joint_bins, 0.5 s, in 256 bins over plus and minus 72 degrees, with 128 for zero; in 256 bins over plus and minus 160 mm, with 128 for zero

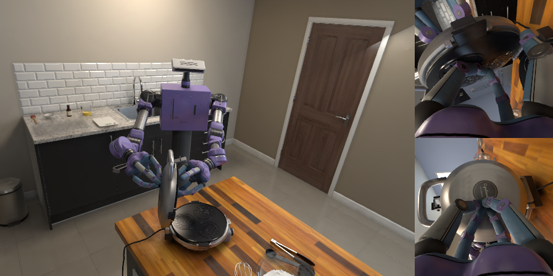R joints 49 14 71 -139 72 -19, 894 -221 250, 75 61 -24, -58 44 -69, 5, tips 0 -16 181, 13 -7 180, 11 8 177, 0 -2 172. L joints 64 -16 38 65 -58 -13, 914 -143 224, 57 -78 -26, -53 -11 -84, 195, tips 0 108 180, 3 2 170, 0 -118 175, -10 6 177. Camera 1818 -273 873, -89 23 -40, 21 97 10

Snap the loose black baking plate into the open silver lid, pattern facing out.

127 124 129 123 129 129 0 128 129 127 127 128 127 128 128 127 129 128 127 129 123 128 112 134 138 255 128 128 128 125 119 127 128 128 128 128 128 128
